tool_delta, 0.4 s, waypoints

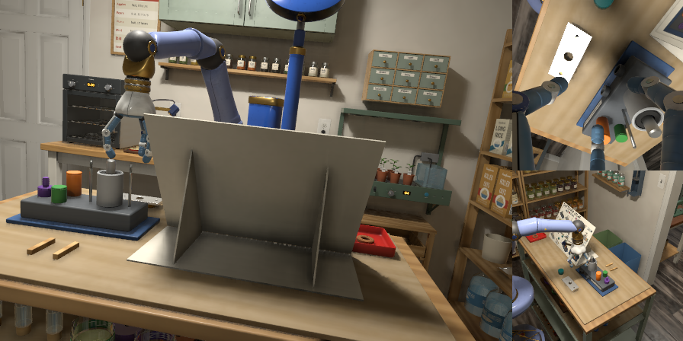R -285 152 867, -1 100 -1, -10 -1 -99, 80, tips 0 -48 147, 42 24 146, -42 24 147. Base. Camera 313, 2 18 98, 99 -11 0

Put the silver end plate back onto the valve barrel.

R504450575501501500501t500500500i500500500m500500500 B500500500
